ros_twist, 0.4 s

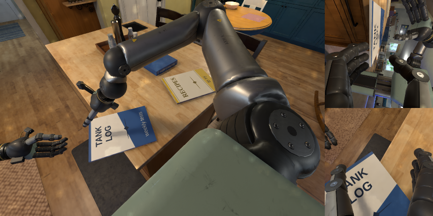R 567 -78 98, 58 29 -76, 55 -83 10, 126, tips 0 -76 145, 23 74 147, 0 74 147, -23 74 147. L 555 97 48, -39 -90 -18, -8 -16 98, 39, tips 0 29 145, 23 -28 147, 0 -28 147, -23 -28 147. Camera 112 -50 540, 46 -43 -78, -68 -74 0

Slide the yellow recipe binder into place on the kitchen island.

right_twist: {linear: {x: -0.012, y: -0.245, z: -0.005}, angular: {x: 0.01, y: 0.00, z: -0.56}}
right_gripper: {position: 0.126}
right_thumb: {thumb_x: 0.000, thumb_y: 0.000, thumb_z: 0.000}
right_index: {index_x: 0.000, index_y: 0.000, index_z: 0.000}
right_middle: {middle_x: 0.000, middle_y: 0.000, middle_z: 0.000}
right_ring: {ring_x: 0.000, ring_y: 0.000, ring_z: 0.000}
left_twist: {linear: {x: -0.044, y: -0.099, z: -0.073}, angular: {x: -0.12, y: 0.05, z: 0.02}}
left_gripper: {position: 0.036}
left_thumb: {thumb_x: 0.000, thumb_y: -0.005, thumb_z: -0.001}
left_index: {index_x: 0.000, index_y: 0.007, index_z: -0.002}
left_middle: {middle_x: 0.000, middle_y: 0.007, middle_z: -0.002}
left_ring: {ring_x: 0.000, ring_y: 0.007, ring_z: -0.002}
